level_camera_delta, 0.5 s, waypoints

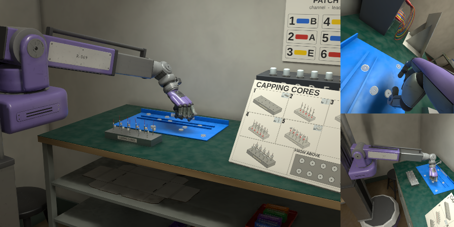R 60 493 1713, 1 100 0, 73 -1 -68, 11, tips 18 27 104, 18 69 106, 7 36 86, -8 31 78, -18 32 70. Base. Camera 1341, 0 26 97, 100 0 0

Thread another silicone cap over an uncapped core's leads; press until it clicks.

R566530562500472501499t500500500i500500500m500500500r500500500l501501500 B500500500
